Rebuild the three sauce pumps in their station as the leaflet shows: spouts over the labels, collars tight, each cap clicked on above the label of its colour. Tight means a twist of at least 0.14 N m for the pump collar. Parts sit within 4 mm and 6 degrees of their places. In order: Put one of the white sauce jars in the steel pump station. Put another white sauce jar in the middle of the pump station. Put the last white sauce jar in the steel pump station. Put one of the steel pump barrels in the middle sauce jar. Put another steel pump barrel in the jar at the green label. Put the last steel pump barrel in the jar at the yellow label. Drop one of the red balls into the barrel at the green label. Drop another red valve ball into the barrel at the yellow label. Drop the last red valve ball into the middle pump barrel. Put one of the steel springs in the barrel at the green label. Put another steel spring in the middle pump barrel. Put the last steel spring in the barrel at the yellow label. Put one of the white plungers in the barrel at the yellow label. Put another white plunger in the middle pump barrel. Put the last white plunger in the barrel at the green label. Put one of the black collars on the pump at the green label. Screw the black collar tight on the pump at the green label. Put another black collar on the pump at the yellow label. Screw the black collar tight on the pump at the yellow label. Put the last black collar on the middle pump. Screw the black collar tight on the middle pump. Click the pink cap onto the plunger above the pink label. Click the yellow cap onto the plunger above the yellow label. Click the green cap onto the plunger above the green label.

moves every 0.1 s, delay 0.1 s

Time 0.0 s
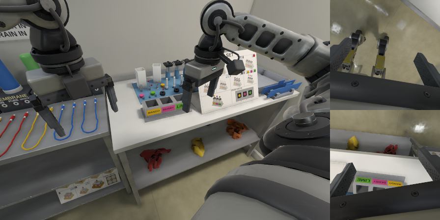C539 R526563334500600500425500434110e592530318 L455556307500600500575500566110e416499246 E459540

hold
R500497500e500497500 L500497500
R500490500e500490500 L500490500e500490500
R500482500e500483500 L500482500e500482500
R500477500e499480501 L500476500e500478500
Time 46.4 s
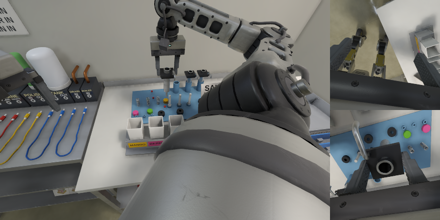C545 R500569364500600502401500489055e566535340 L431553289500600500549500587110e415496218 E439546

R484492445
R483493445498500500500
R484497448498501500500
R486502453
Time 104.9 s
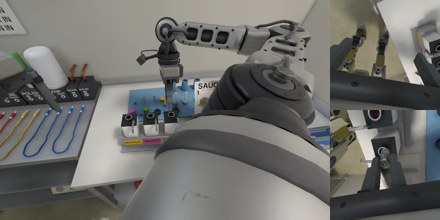C545 R504582339503597474487526596017e571532336 L431553289500600500549500587110e415496218 E439546

R500501499
R500501500
R501501500
R500507500
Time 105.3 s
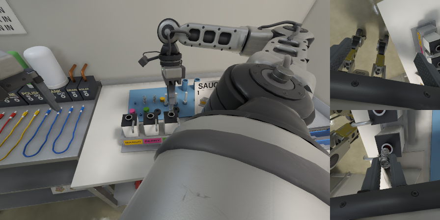C545 R505582338504596473487528595017e572532335 L431553289500600500549500587110e415496218 E439546

R500513500
R500510501
R500505502501500501500
R500504500508500501500
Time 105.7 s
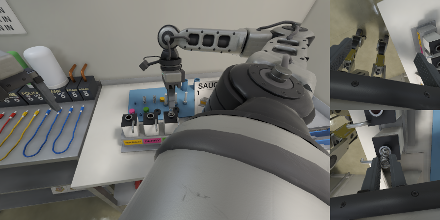C545 R505586339504596473487527595017e572532335 L431553289500600500549500587110e415496218 E439546

R501504496514500502500
R500502496511500502500
hold
hold
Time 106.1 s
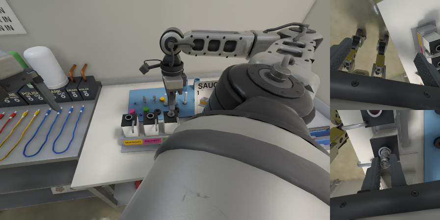C545 R505587338501599487486513598017e575532333 L431553289500600500549500587110e415496218 E439546

hold
R500501500501500500500
R501506497508500501500
R501511494514500502500
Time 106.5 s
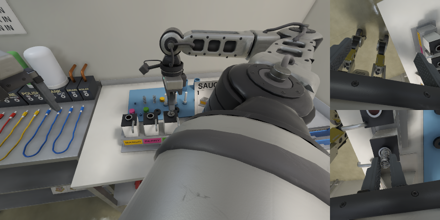C545 R505587338501599487486513598017e575532333 L431553289500600500549500587110e415496218 E439546

R501516494510500502500
R500518498
R500513500500500500500
R500505500
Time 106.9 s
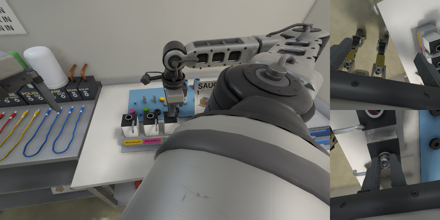C545 R505594336499600500486500599017e577532331 L431553289500600500549500587110e415496218 E439546

hold
hold
R500500500500500500510
hold
